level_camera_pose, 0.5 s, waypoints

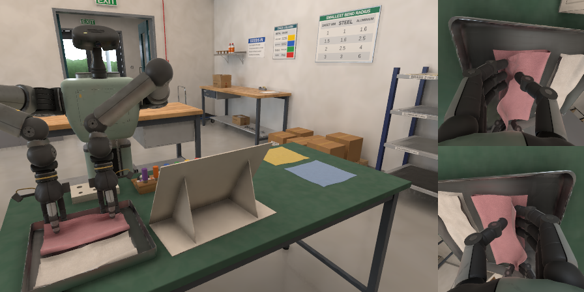R -517 497 740, 15 96 -23, -49 28 83, 12, tips 0 -15 145, 23 14 146, 0 14 147, -23 14 147. L -376 501 828, 14 96 -24, 48 -28 -83, 12, tips 0 15 145, 23 -14 147, 0 -14 146, -23 -14 147. Base. Camera 537, 0 30 95, 100 0 0
R371624435515596477451528583012t500500500i500500500m500500500r500500500 L406625457514596476548472417012t500500500i500500500m500500500r500500500 B500500500

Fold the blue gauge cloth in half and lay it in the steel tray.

R370623436515596476451529582023t500494500i500506500m500506500r500505500 L405624458514596477548473417023t500506500i500494500m500495500r500494500
